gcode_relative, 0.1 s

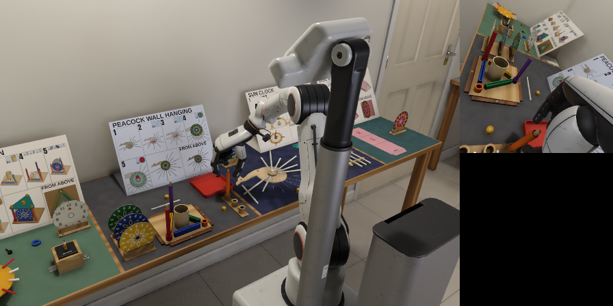R 631 -88 127, 3 4 -100, 50 87 5, 25, tips 21 34 176, 22 99 178, 9 62 105, -14 57 93, -30 56 84. Base. Camera -440 625 923, 73 -49 -48, -55 -84 2

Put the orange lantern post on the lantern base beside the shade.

G91 G1 X0.0 Y0.0 Z0.0 A0.0 B0.0 C0.0 S21.8
M100 (thumb) -0.4 3.6 0.0
M100 (index) -1.0 -1.9 0.0
